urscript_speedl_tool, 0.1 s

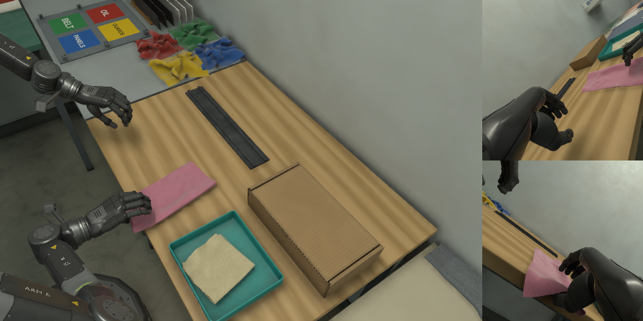R -271 819 536, 56 72 40, 58 -69 43, 41, tips 15 22 124, 21 77 126, 4 78 125, -12 75 122, -28 77 109. L -354 744 788, 41 91 -5, -90 41 11, 28, tips 15 -25 124, 21 -68 126, 4 -69 125, -13 -69 122, -28 -71 109. Base. Camera 841, 0 76 65, 100 0 0

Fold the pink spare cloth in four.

speedl(in_tool([-0.002, 0.005, -0.014, 0.06, 0.03, 0.03]), a=5) # right
rq_move(154) # right
set_thumb([0.000, 0.000, 0.000]) # right
set_index([0.000, -0.014, 0.004]) # right
set_middle([0.000, 0.000, 0.000]) # right
set_ring([0.000, -0.023, -0.001]) # right
set_little([0.001, -0.014, 0.000]) # right
speedl(in_tool([0.000, 0.000, 0.000, 0.00, 0.00, 0.00]), a=5) # left
rq_move(179) # left
set_thumb([0.000, 0.000, 0.000]) # left
set_index([0.000, 0.000, 0.000]) # left
set_middle([0.000, 0.000, 0.000]) # left
set_ring([0.000, 0.000, 0.000]) # left
set_little([0.000, 0.000, 0.000]) # left
set_base([0.000, 0.000, 0.00])
